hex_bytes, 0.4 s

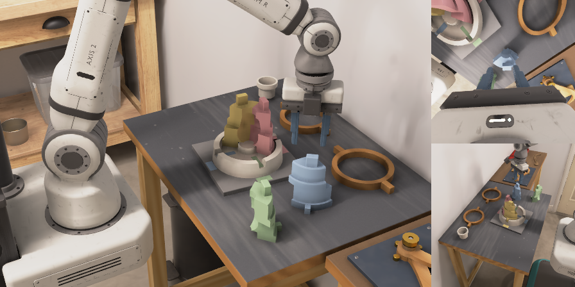R 176 674 1043, 0 100 0, 99 0 -16, 44. Camera 832, -1 55 84, 100 1 0

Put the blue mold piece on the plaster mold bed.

7B185484D7FF7FA83898B
